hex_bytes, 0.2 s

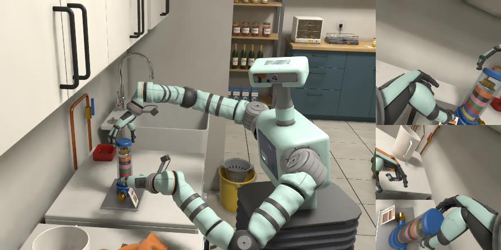R -224 604 1390, -1 100 2, -84 0 -54, 64, tips 12 1 104, 20 77 105, 6 77 105. L -178 683 1253, -29 40 87, 95 0 31, 41, tips 13 -3 104, 12 -76 105, 5 -37 62. Base. Camera 832, 1 36 93, 100 -2 0

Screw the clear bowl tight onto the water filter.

8047FC7FF80C8062A53607FE80D800800800800800800800800800800800800800804800800800800800800800800800800800800
